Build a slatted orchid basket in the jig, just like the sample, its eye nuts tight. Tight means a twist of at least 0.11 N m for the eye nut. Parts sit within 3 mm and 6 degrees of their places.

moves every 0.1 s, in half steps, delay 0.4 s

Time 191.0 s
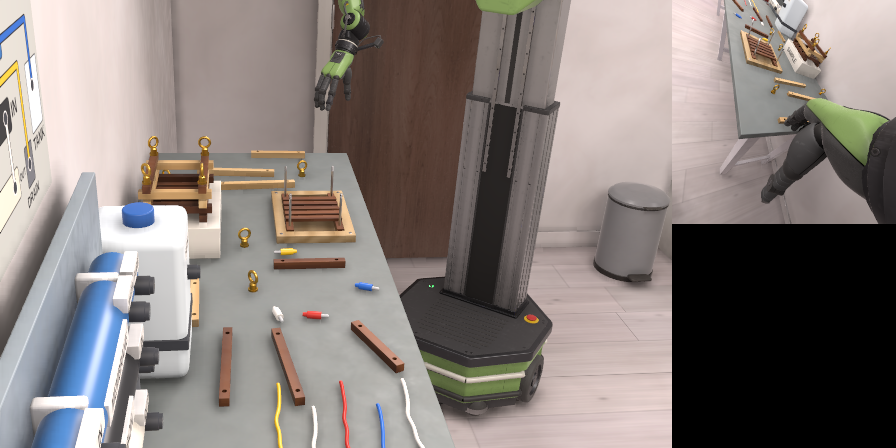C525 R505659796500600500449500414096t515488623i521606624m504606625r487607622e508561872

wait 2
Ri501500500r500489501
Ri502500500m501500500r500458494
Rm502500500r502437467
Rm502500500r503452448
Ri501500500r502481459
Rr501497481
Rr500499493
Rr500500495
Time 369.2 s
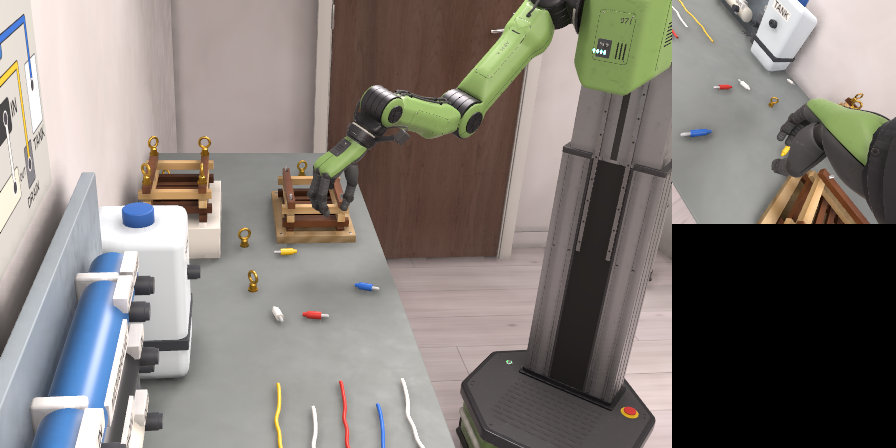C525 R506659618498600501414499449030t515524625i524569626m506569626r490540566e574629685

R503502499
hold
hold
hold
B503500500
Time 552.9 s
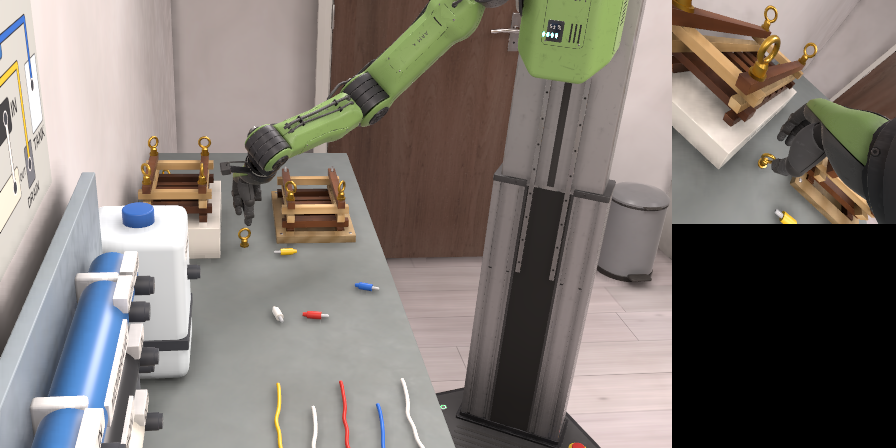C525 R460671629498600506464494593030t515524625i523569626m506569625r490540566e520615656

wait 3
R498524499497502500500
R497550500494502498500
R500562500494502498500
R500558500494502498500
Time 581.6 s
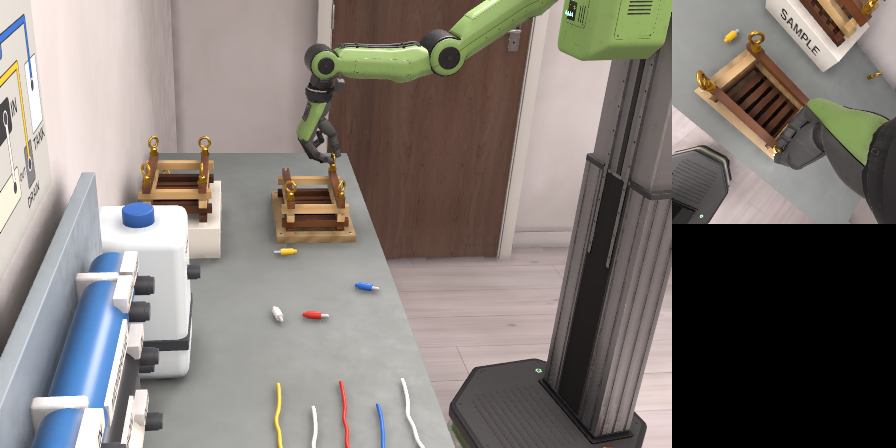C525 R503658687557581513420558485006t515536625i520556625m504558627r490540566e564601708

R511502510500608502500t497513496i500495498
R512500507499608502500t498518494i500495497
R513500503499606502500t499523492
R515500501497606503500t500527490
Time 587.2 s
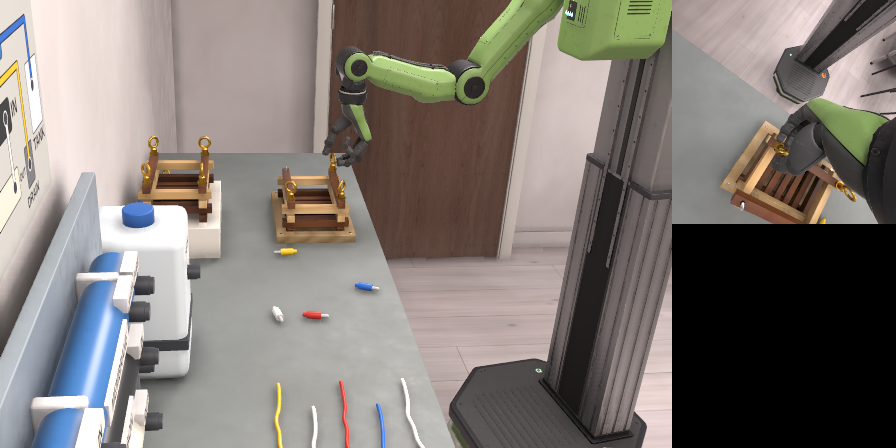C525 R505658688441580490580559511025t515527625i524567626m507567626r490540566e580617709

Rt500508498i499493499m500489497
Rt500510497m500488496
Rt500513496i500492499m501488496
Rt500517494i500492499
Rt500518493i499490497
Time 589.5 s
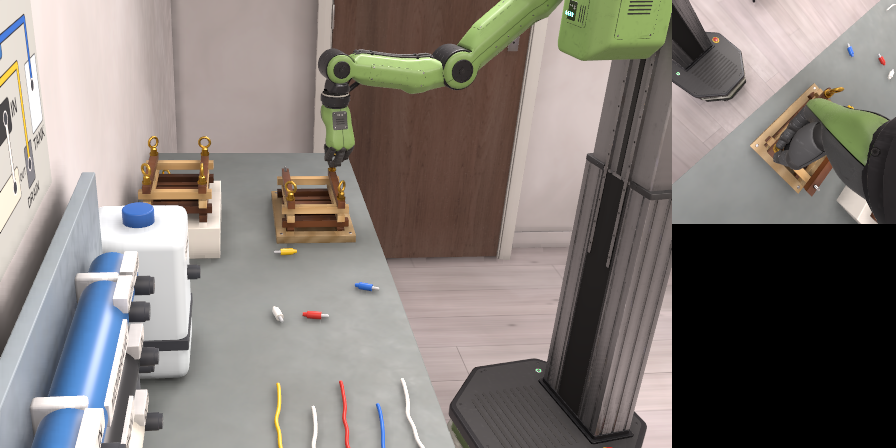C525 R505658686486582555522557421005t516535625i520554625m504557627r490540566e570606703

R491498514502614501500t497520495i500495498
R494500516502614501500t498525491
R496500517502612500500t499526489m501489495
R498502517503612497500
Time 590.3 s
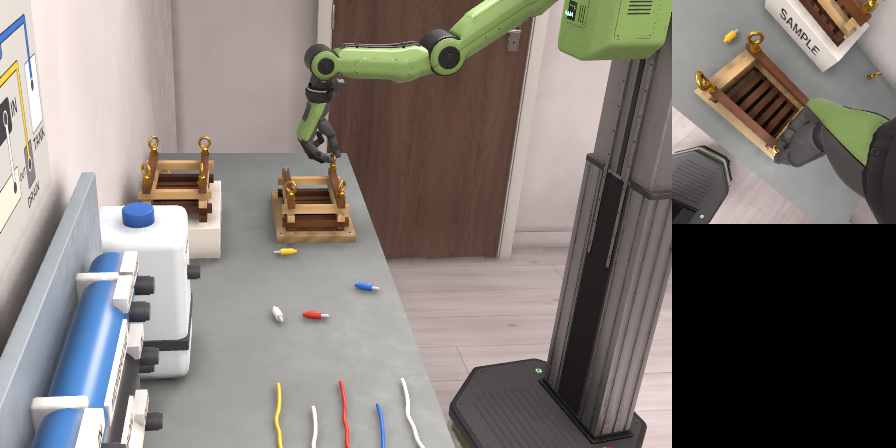C525 R503658687557581513420558485005t515536626i520554625m504558628r490540566e564600708

R511502510500608502500
R512502507499606502500
R513502503499606502500
R514502499497606503500
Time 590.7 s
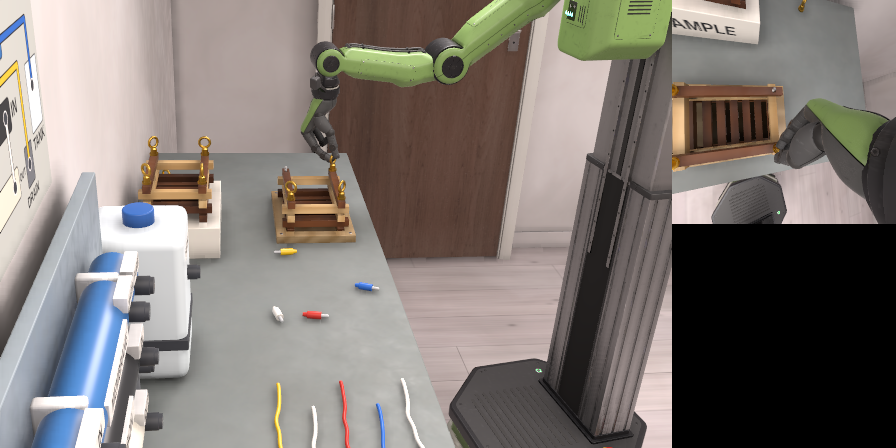C525 R503658688547582468433557548005t515536625i520553625m504558628r490540566e568607712

R516502496497606503500
R513502495494606501500
R513502493494604501500t496506498
R512502491494602501500t496510497
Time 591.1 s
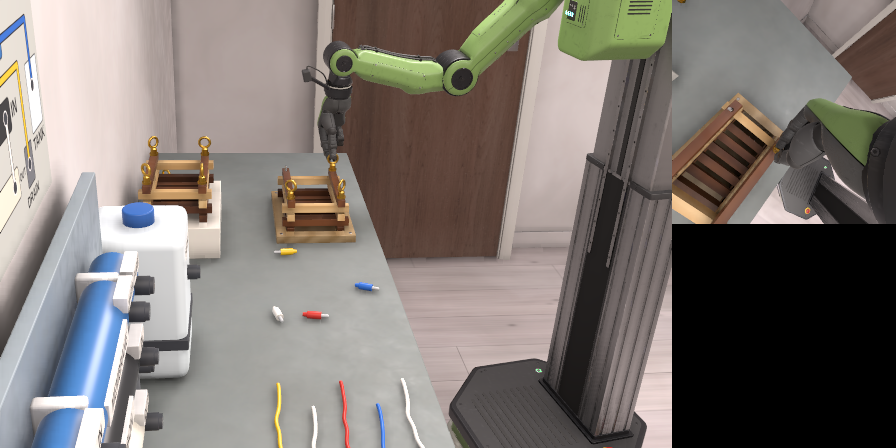C525 R503658689509583444486556581005t515536625i520553625m504558628r490540566e574614715

R508500490494586499500t497515495
R503498489496562499500t498521493i500496499
R500498492498534500500t500527490
Rt501531487
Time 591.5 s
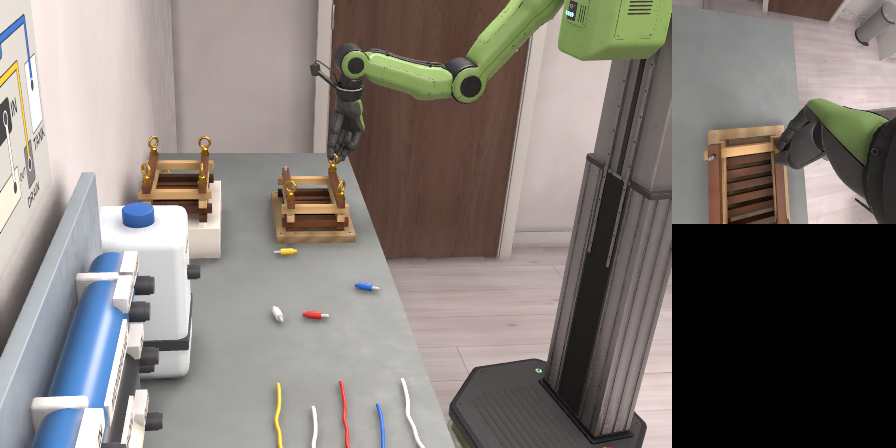C525 R504658689466581452545559567006t514534625i520553625m504557627r490540566e579618713

hold
hold
R501500498500496500500t497504499i500495498m500491496
R504498499500492502500t499501500i500498500m500497499
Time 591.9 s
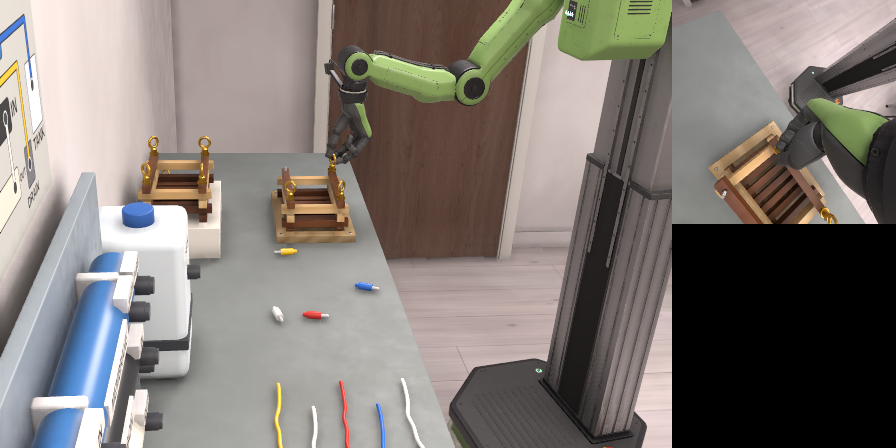C525 R505658689447580472571560538006t513534626i520552625m504557627r490540566e580618711

R507490502499488504500t500499500i500501500m500501500
R510484506499480506500t500500499i500503500m500504500
R504488509501460506500t500498499i499503499m500506500
R497496511505438503500t500496499i499505500m499505500
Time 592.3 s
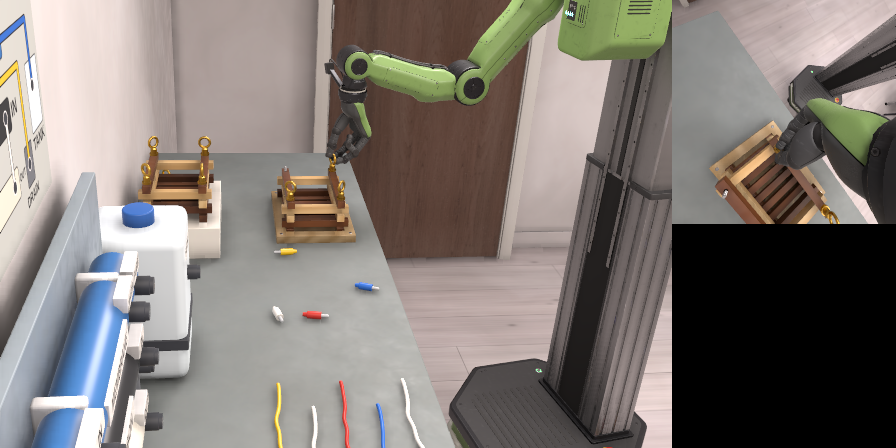C525 R505658689448580472571559538006t513535625i520553625m504558628r490540566e580618711

R488498509508416498500t501493499i501511500m500508499
R483498506509402494500i503509501m502506499
R481498505507396494500t501498500i503506500m502503499
R480498503505394495500t501500500i503502500
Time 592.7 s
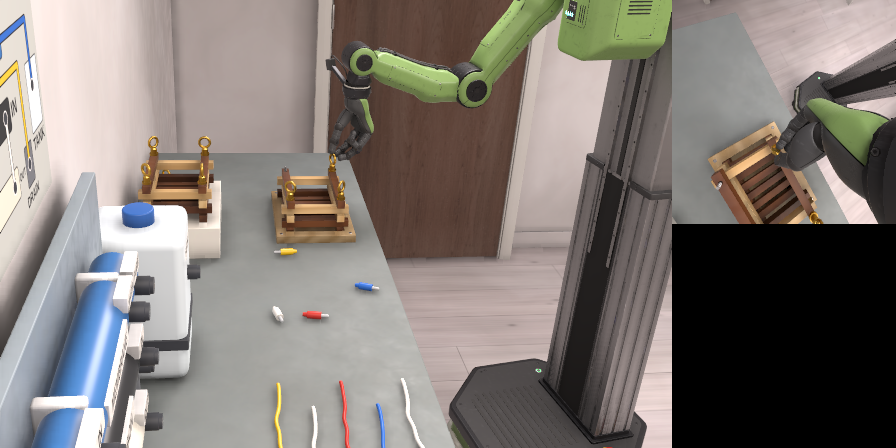C525 R506656690451579463561562550010t513533625i520555625m504560627r490540566e582620713

R481498498503392495500m501499499
R482498494503392495500
R483500490501392494500
R485500487501392494500
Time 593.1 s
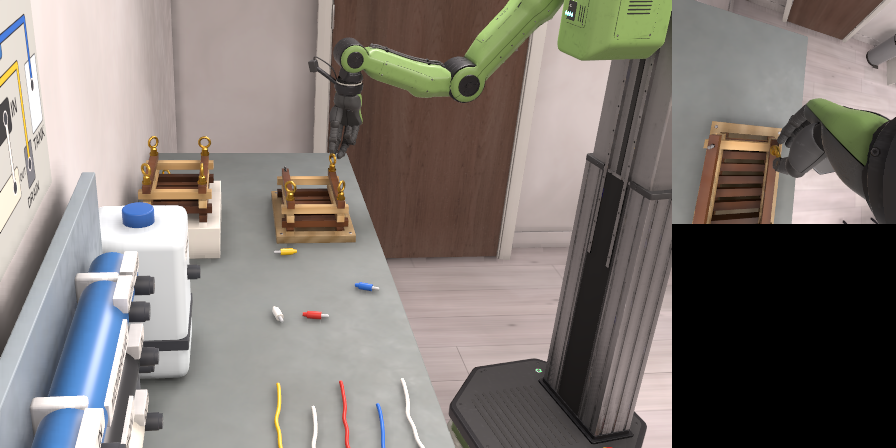C525 R504656690486582445517557580025t514526624i522566626m505567626r490540566e577617715

R486500485499390496500
R492500483497388497500
R495500481498388499500
R499500480496388501500
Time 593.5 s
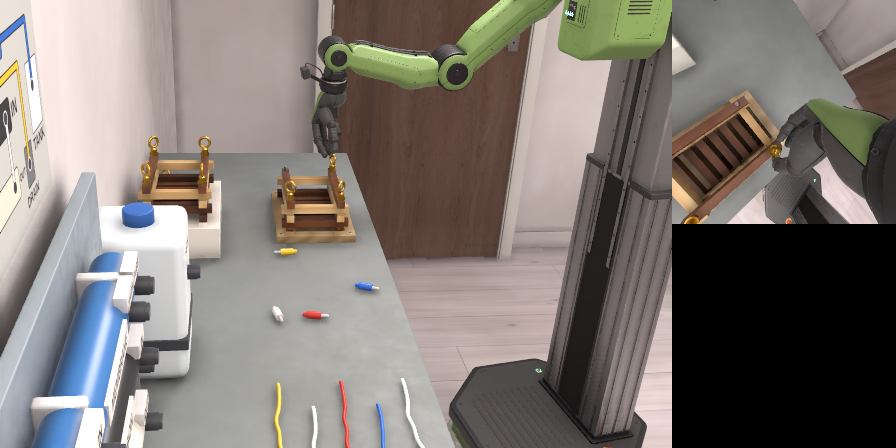C525 R502656690532583454457556571025t515527624i523566625m506566625r490540566e570609714

R505500480497386503500
R510500481497384503500
R512498483498384500500
R513498487500384498500
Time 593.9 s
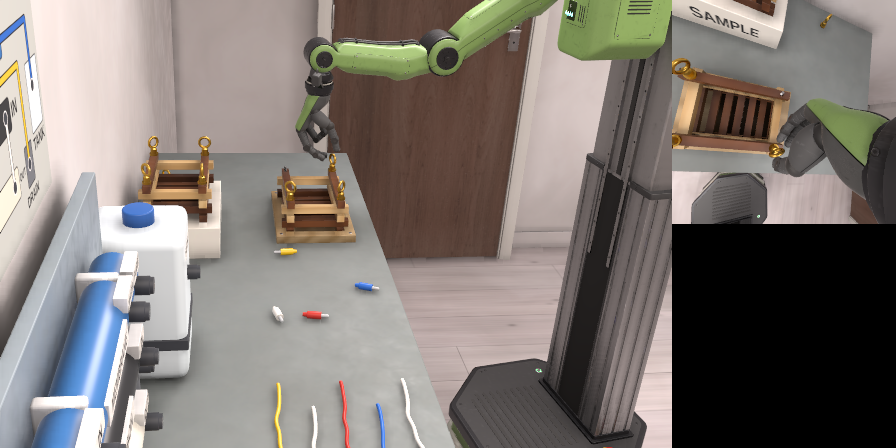C525 R501656688558581491421559517025t515527624i523566625m506566625r490540566e563600710

R516500488499386496500
R518500491499386496500
R520500497497386497500
R521500501496388499500
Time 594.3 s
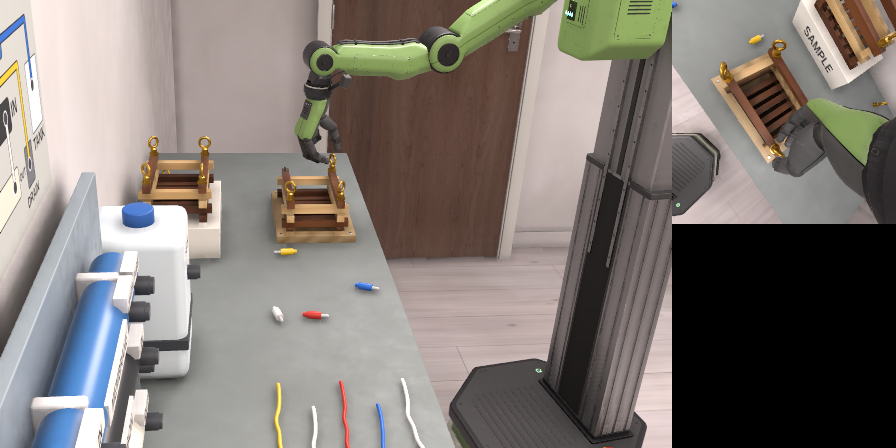C525 R502656686545582536435558451025t515527624i523566625m506566625r490540566e563598706

R520500507497388503500
R519500510497390503500
R515500513497390503500
R512500516499392504500
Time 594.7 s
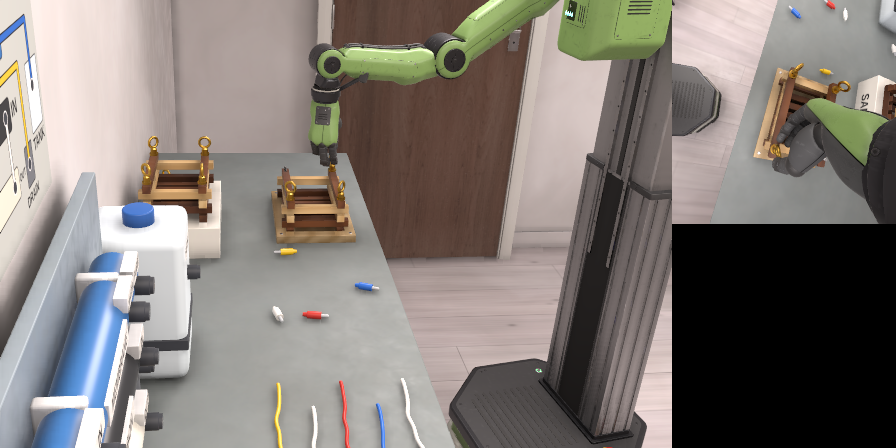C525 R504656685506582558494558419025t515527624i523566625m506566625r490540566e567602702

R509502520499394504500
R505502521501396504500
R498506517503410503500
R493510514503428503500
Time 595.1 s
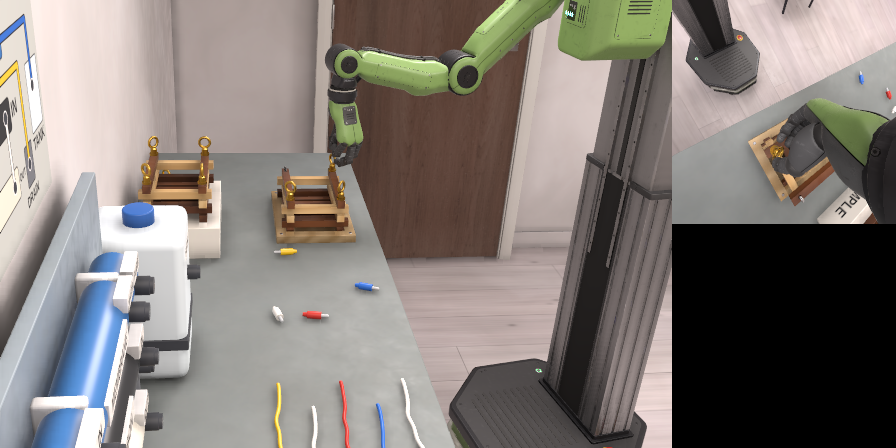C525 R507655686461583541554556437025t515527624i523566625m506566625r490540566e575611703

R488512509503452503500
R487514505502470501500
hold
R498504500500496500500
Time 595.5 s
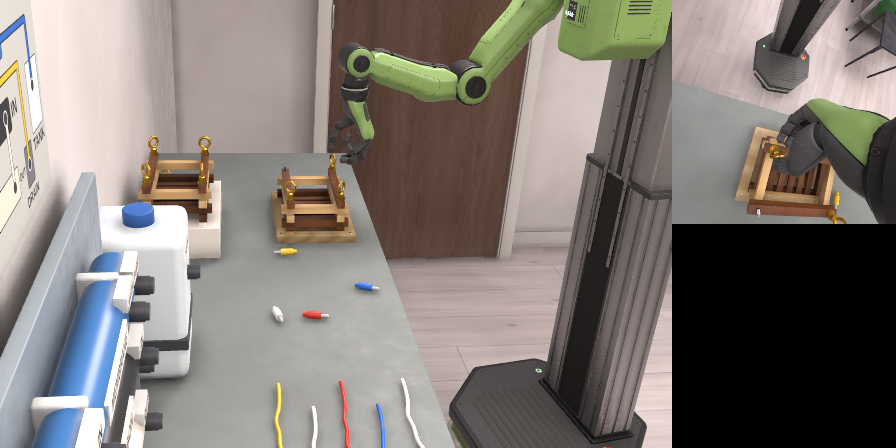C525 R507656688441581504580559489025t515527624i523566625m506566625r490540566e580617707

hold
hold
Rt501507500i498493500m498493500
Rt501512500m497492501
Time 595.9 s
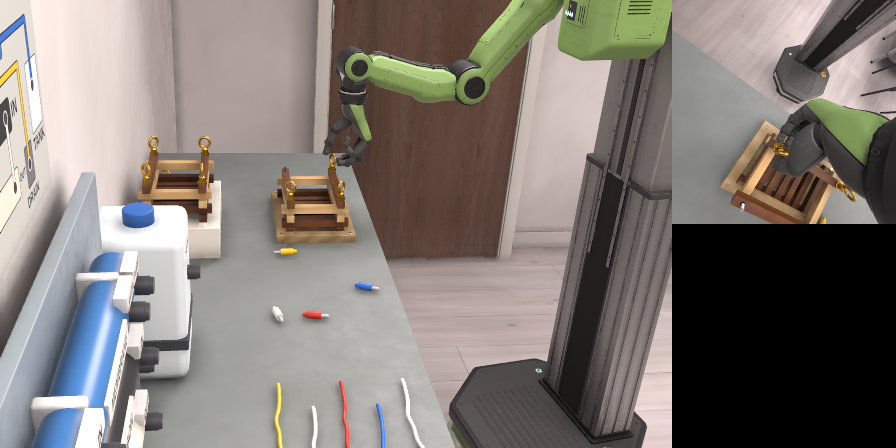C525 R505658688441580490580560510025t515527624i523566625m506566625r490540566e580617709

Ri498493500m498492501
Rt501511500i499493500m499491500
Rt501515498m500491499
R500500500t501519495i500495499m501489497
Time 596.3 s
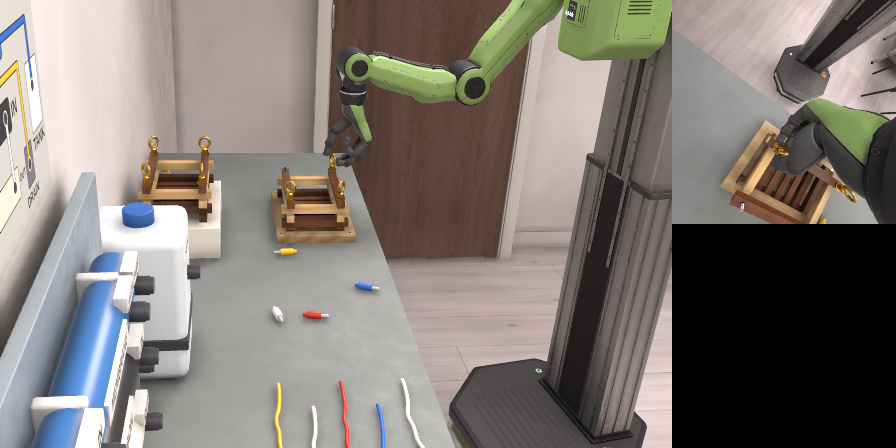C525 R505659688441580490579560511017t515531624i522563626m505563625r490540566e580617709

Rt501521493i500493498
Rt499518494i500491497
Rt497515494
hold
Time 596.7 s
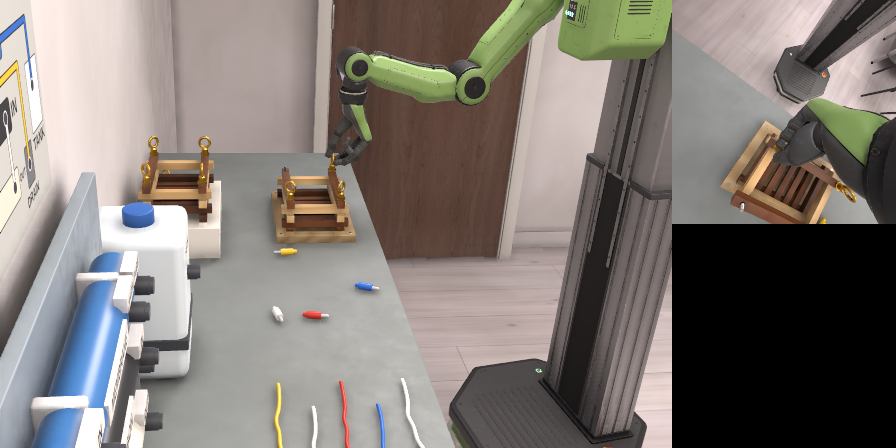C525 R505658689441580490579560511007t516536626i521557627m503558628r490540566e580617709

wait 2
R498500499500518500500
R499500496498542500500
R498500492498570499500
R496500491500592498500
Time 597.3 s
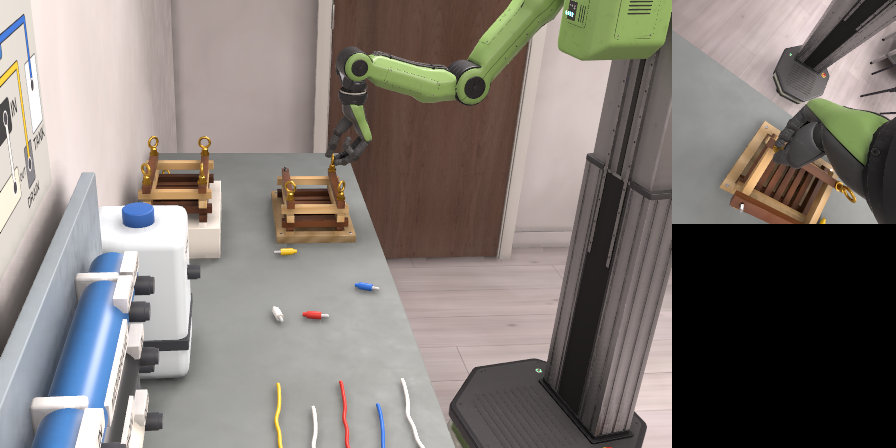C525 R505658688441580490580559511007t516535626i522556626m503557628r490540566e580617709

R493500489499602496500
R492500492501606498500
R490500492501608498500
R488500495503608497500
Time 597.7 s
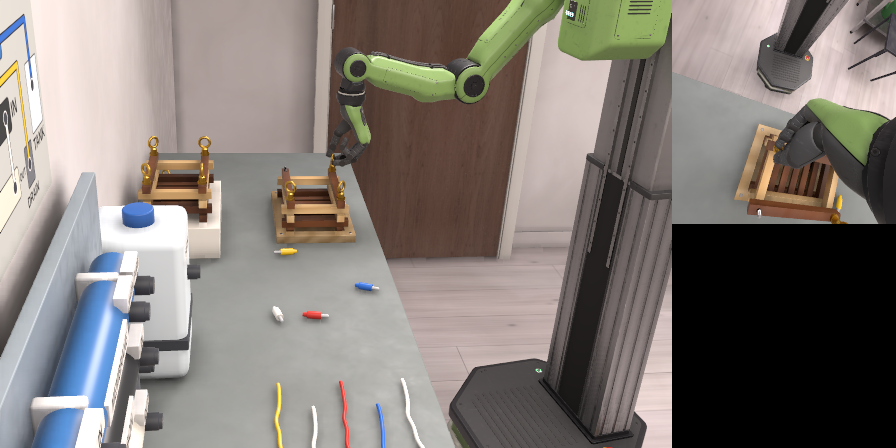C525 R506658688443581511579558480006t516535626i522555626m503557628r490540566e579616707

R487500497503608497500
R485502499504610499500
R486502501504612501500
R487500505502612501500
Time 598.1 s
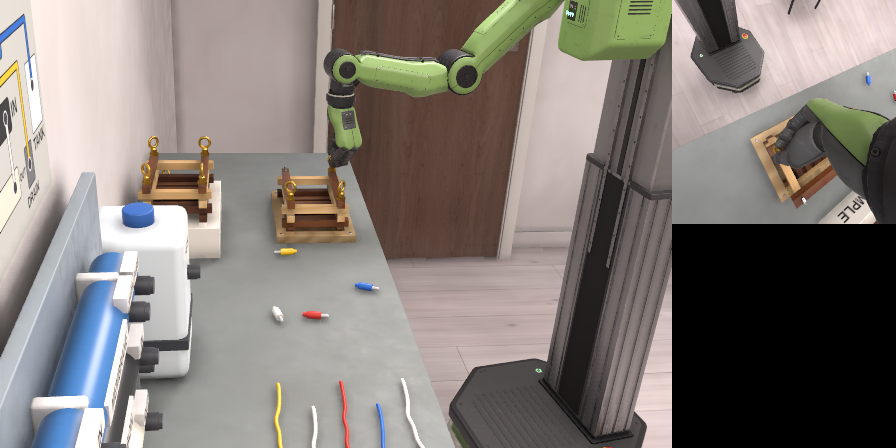C525 R505658687469582548544557430006t515535626i522555626m503557628r490540566e574610704

R488500509503612503500
R488500511501612504500
R491500514502614501500
R494500516502614500500
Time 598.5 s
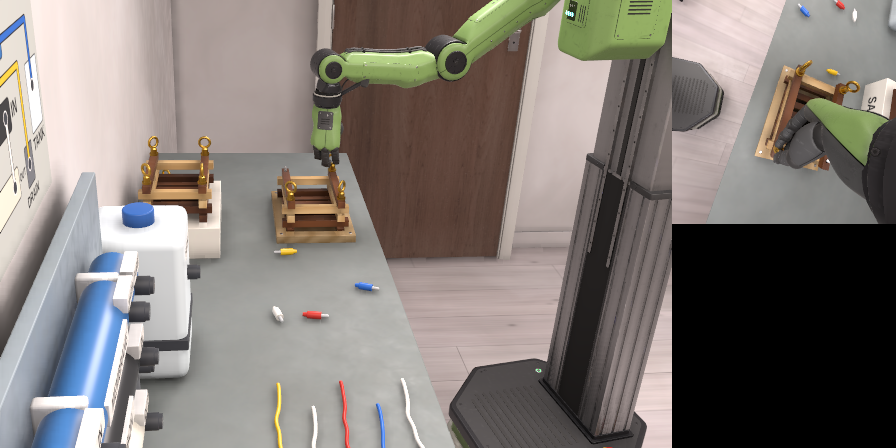C525 R505658686515581557481559421006t515535626i522555626m503558628r490540566e567602703

R496502517503612497500
R496502517503612497500
R500502516504612499500
R504500516502612501500
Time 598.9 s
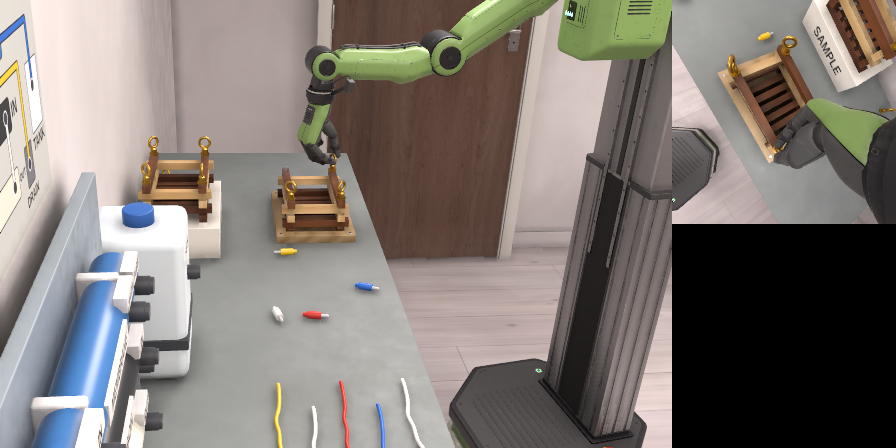C525 R504658686550581529428558461006t515535626i522555626m504558628r490540566e564600706

R508500515503610503500
R509500512501608504500
R511500510500608502500
R512500507499606502500
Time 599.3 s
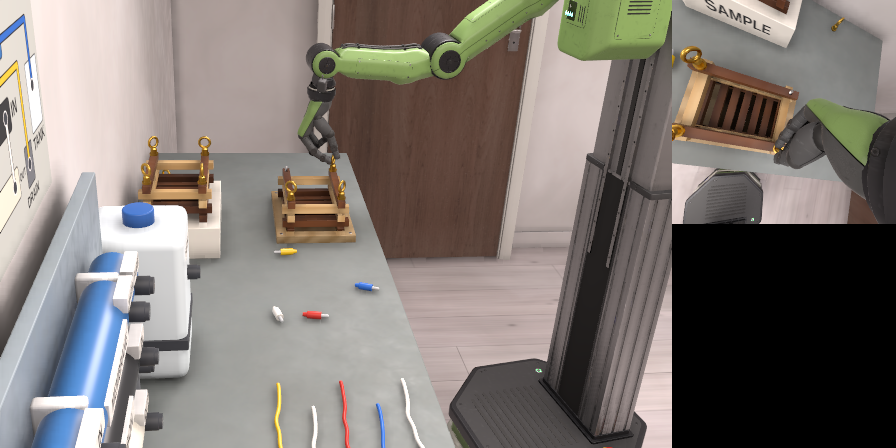C525 R503659687556581484423558527006t515535626i522555626m504557628r490540566e565603710

R513500503499606502500
R515500501497606503500
R514502499497606503500
R513502495495604503500
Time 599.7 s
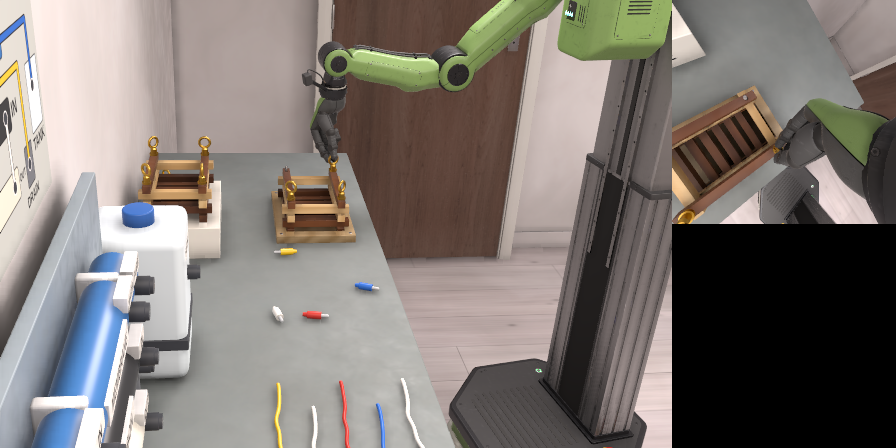C525 R503659689525583450464556574006t515535626i522554626m504557628r490540566e571611714

R510500491494604501500
R510500489494602501500
R505502488496586501500
R504500491496562501500
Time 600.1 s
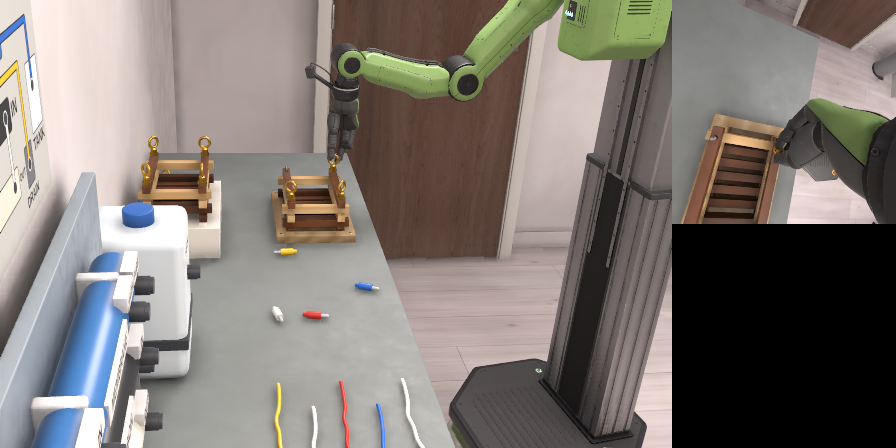C525 R504659689481582446524558578006t515534626i522554626m504557628r490540566e577616714

R500500492498534500500
hold
hold
hold
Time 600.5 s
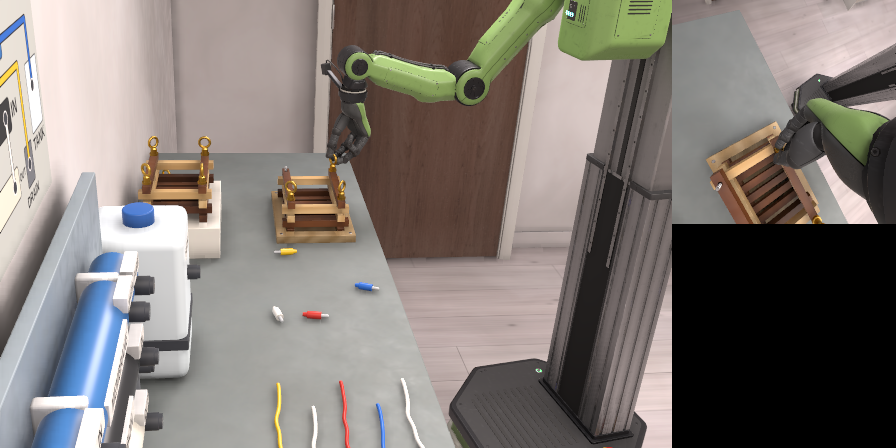C525 R505659689450580467567560544006t515534626i522554626m504557628r490540566e580618712

R500498498500496502500t499503499i500497499m500495498
R502496500500492502500t500499500i500499500m500499500
R505490503499488504500t500499500i500502500m500502500
R508484506499480506500t500498500i499503500m500504500
R504488509503460503500t500497500i500504500m499505500
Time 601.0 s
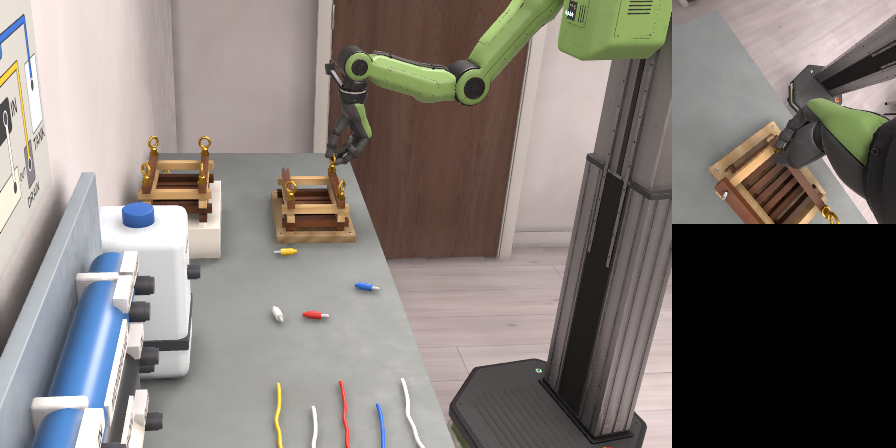C525 R505659689447580472571560537006t515534626i522554626m504557628r490540566e580618711

R498494511504438501500t500494499i500507500m500508499
R488498509508416498500t500494499i501509500m501508499
R482498509507402496500t500497499i501507500m502505498
R481498505507394494500i501504500m502501499
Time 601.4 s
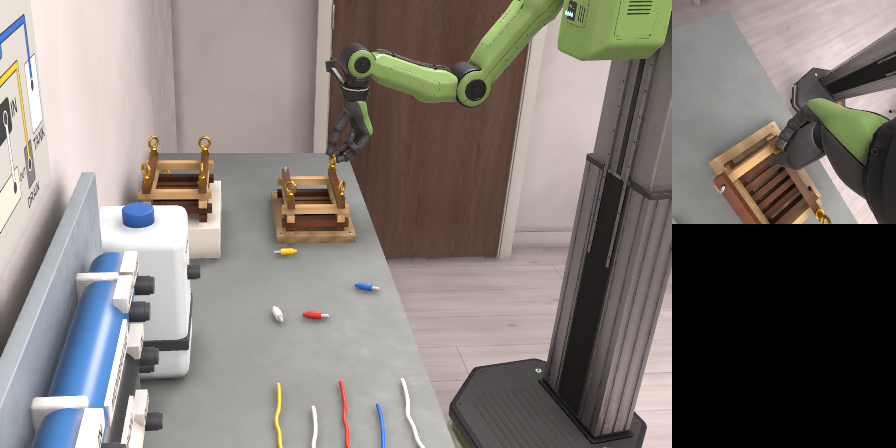C525 R506657689448579467566561544010t515532626i522556626m503558628r490540566e582619712

R482498500505394495500t500501500i501501500m502500499
R481500496503394495500
R482500494503394495500
R482500492501392494500
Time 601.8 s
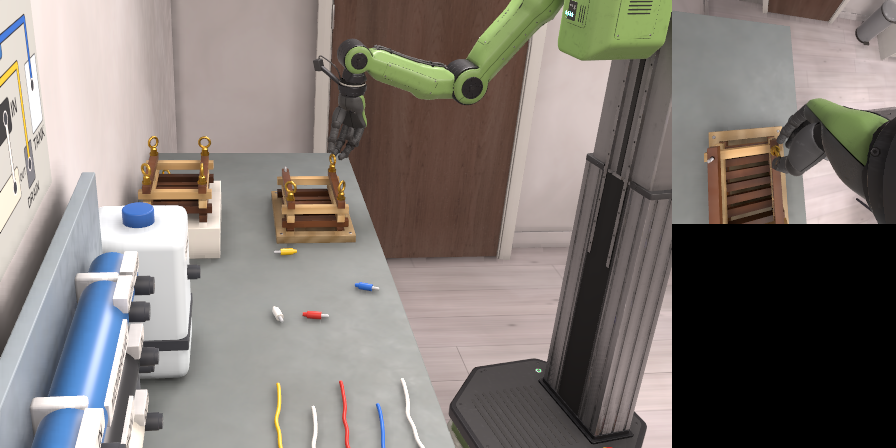C525 R505656690474581448531558575025t515526625i522565626m504567626r490540566e579618715

R485500489501390494500
R488500484499390496500
R491500482497390497500
R495498481498388499500m500499500
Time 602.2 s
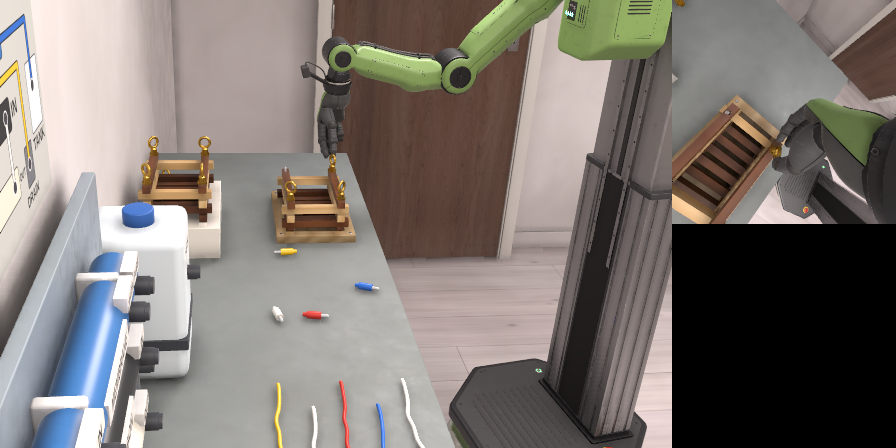C525 R503656690521583448471556578025t515527625i523566626m506567625r490540566e572611715

R500498482497386503500
R505500480497384503500
R510500481499384502500
R512498483498386500500
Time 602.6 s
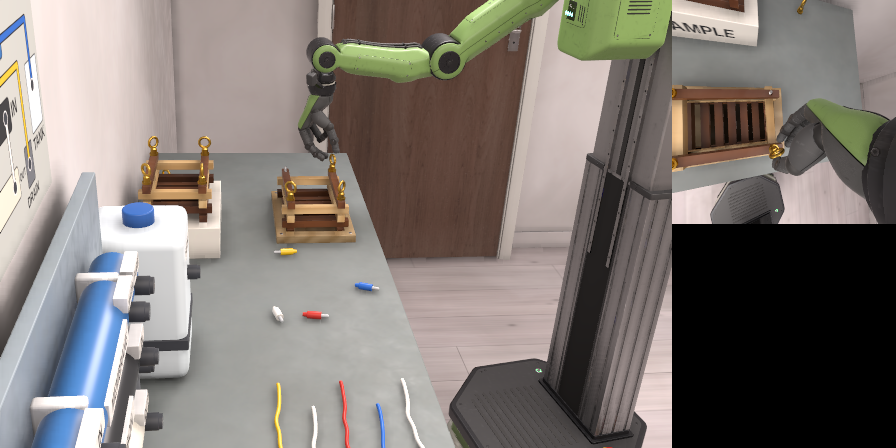C525 R501656688555581479426558534025t515527625i523566626m506567625r490540566e564602711

R513500485500384498500
R516500488499384496500
R518500491499386496500
R520500497497388497500
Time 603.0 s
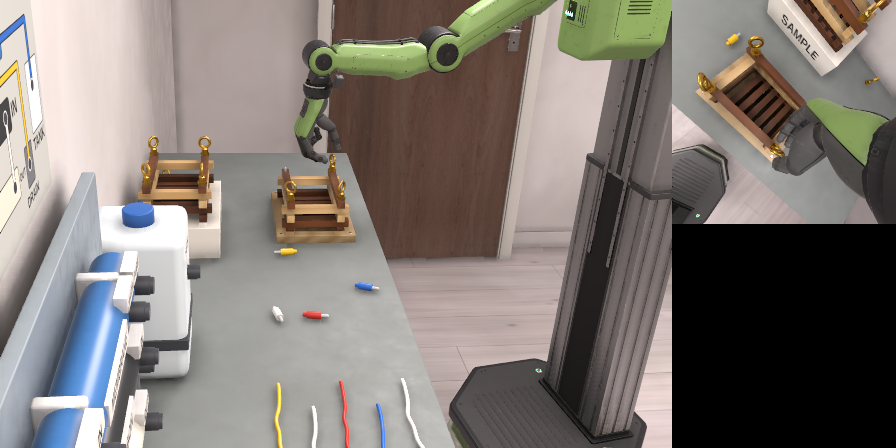C525 R502656686552582525426558466024t515527625i523566626m506566625r490540566e563598707

R521500501496386499500
R520500507497388503500
R519500510497390503500
R515500513499392502500
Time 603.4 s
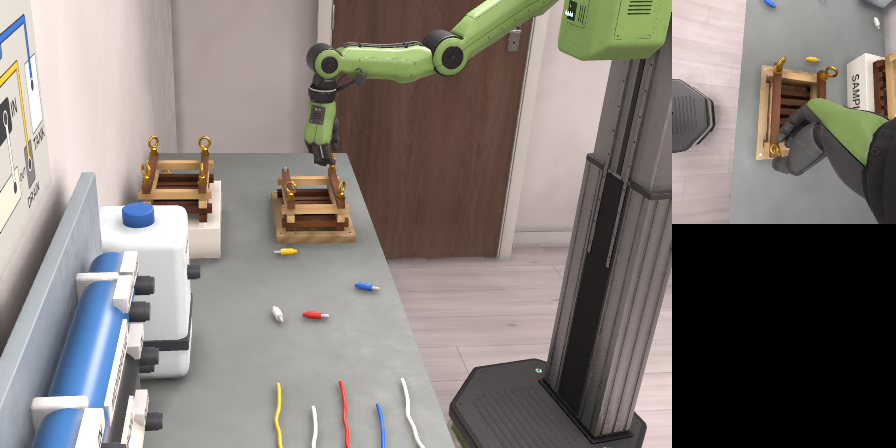C525 R504656685517581555476558422024t515527625i523566626m506566625r490540566e565600703

R512500516499392504500
R509502520499392504500
R505502521501396504500
R498506517503412503500
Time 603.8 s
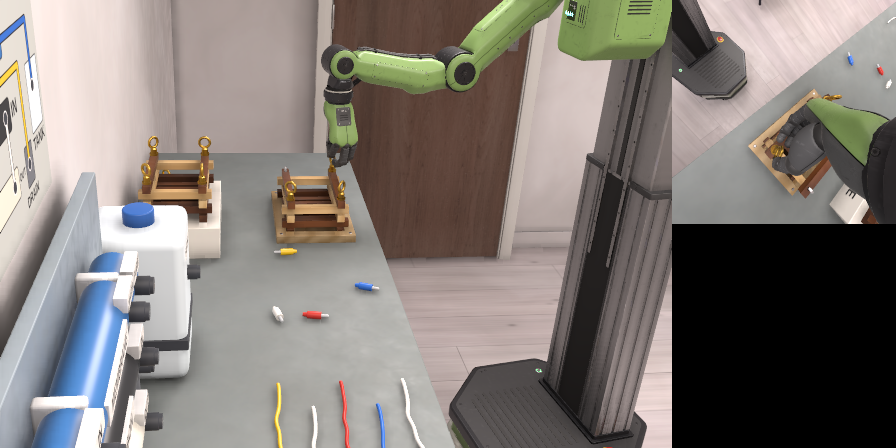C525 R506656685471583548541556428024t515527625i523566626m506566625r490540566e573609703

R493510514503430503500
R488512509503450503500
R487514505502468501500
hold
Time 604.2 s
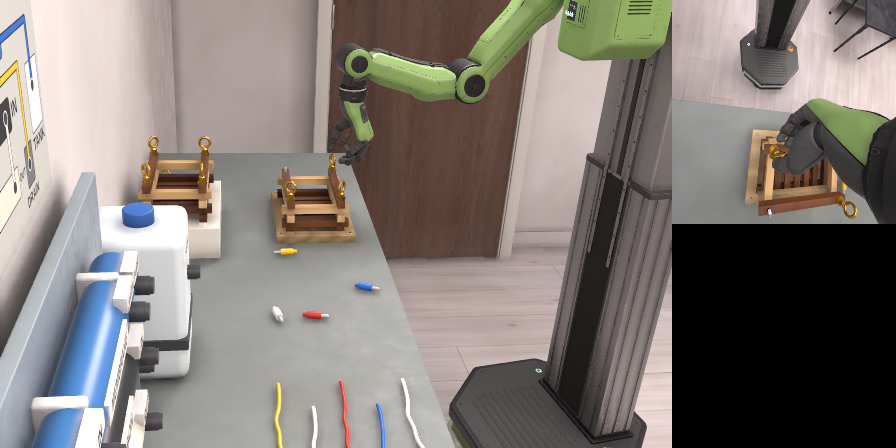C525 R507656687443581513578558477024t515527625i523566626m506566625r490540566e580616706

R498504500500496500500
R500500500
hold
Rt501509500i498493500m498494500
